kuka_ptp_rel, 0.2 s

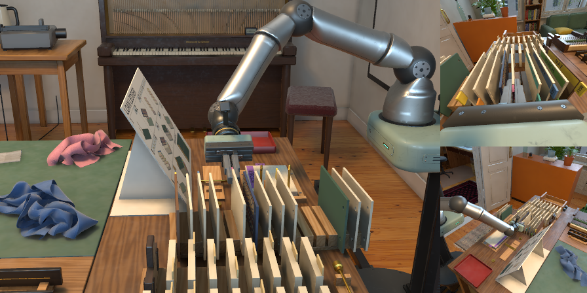R joints 2 64 34 81 61 44 50, 601 410 114, -5 94 -35, 100 5 0, 4. Torso joints 524. Base. Camera 689 1434 575, -5 -93 -35, -100 6 1

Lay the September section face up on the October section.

PTP_REL {A1 0.75, A2 -2.95, A3 0.05, A4 1.22, A5 -0.19, A6 0.88, A7 1.88}
GRIP(0.5)
